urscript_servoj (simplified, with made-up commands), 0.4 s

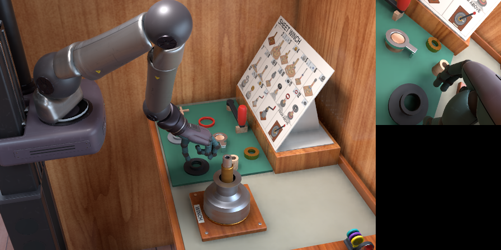R joints 32 61 32 134 17 -50 -39, 417 27 76, 2 0 -100, 100 0 2, 51, tips 15 13 124, 23 79 125, 6 79 125, -10 40 65, -21 39 59. Torso joints 802. Base. Camera 206 -1041 954, 14 81 -57, 98 -19 -3
servoj([0.5523, 1.0658, 0.5572, 2.3368, 0.2918, -0.8651, -0.6893])
rq_move(119)
set_thumb([0.015, 0.013, 0.124])
set_index([0.023, 0.079, 0.125])
set_middle([0.006, 0.079, 0.125])
set_ring([-0.010, 0.040, 0.065])
set_little([-0.021, 0.039, 0.059])
set_torso([0.802])
set_base([0.000, 0.000, 0.0000])

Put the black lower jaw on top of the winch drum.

servoj([0.5063, 1.1363, 0.5551, 2.3233, 0.2985, -0.9352, -0.6831])
rq_move(111)
set_thumb([0.015, 0.013, 0.125])
set_index([0.024, 0.080, 0.126])
set_middle([0.006, 0.081, 0.126])
set_ring([-0.011, 0.040, 0.066])
set_base([0.000, 0.000, 0.0001])
